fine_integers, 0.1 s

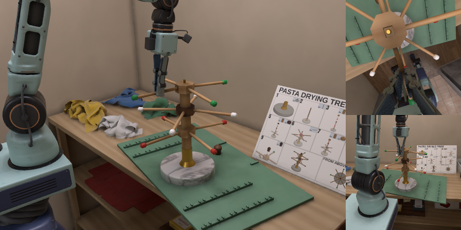R 429 -46 350, -14 1 -99, -10 -100 0, 8. Base. Camera -132 -966 700, 51 77 -38, 82 -57 -5
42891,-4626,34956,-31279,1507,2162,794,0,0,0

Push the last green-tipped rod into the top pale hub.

43992,-4720,34976,-31287,1505,2102,36,-6,0,0
